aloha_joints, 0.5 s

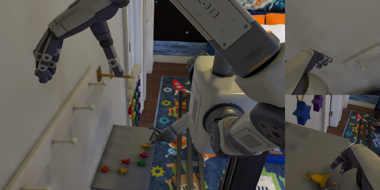R joints -32 31 -19 101 146 70 -25, 272 -405 44, 49 -6 -87, -13 -99 0, 26, tips 15 18 124, 15 75 125, 6 43 74, -10 40 66, -21 39 60. L joints 0 136 43 73 125 -96 15, 413 368 921, 0 0 -100, -100 0 0, 96, tips 15 12 123, 21 -106 124, 4 -106 125, -13 -107 122, -28 -104 102. Torso joints 940. Base. Camera 310 763 1120, 1 -85 -53, -100 -1 0
[-0.009, 2.376, 0.745, 1.269, 2.178, -1.669, 0.267, 1.00, 0.015, 0.012, 0.123, 0.021, -0.106, 0.124, 0.004, -0.106, 0.125, -0.013, -0.107, 0.122, -0.028, -0.104, 0.102, -0.556, 0.544, -0.326, 1.762, 2.556, 1.213, -0.433, 0.27, 0.015, 0.018, 0.124, 0.015, 0.075, 0.125, 0.006, 0.043, 0.074, -0.010, 0.040, 0.066, -0.021, 0.039, 0.060, 0.940, 0.000, 0.000, 0.000]

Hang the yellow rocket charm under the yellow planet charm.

[-0.007, 2.374, 0.745, 1.271, 2.178, -1.670, 0.267, 1.00, 0.015, 0.012, 0.123, 0.021, -0.106, 0.124, 0.004, -0.106, 0.125, -0.013, -0.107, 0.122, -0.028, -0.104, 0.102, -0.468, 0.525, -0.353, 1.640, 2.547, 1.138, -0.442, 0.16, 0.015, 0.026, 0.124, 0.015, 0.067, 0.125, 0.006, 0.043, 0.074, -0.010, 0.040, 0.066, -0.021, 0.039, 0.059, 0.940, 0.000, 0.000, 0.000]
